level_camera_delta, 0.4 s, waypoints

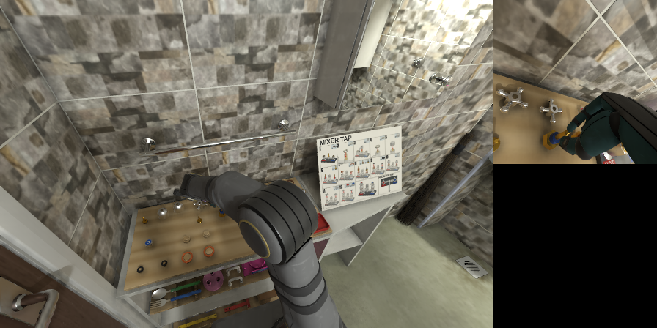R -111 562 470, 1 100 0, 39 0 92, 3, tips 13 27 104, 14 49 104, 5 37 63. Camera 668, 0 63 78, 100 0 0

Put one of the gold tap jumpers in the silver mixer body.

R428527484500483500502t500500501i499503501m500500499
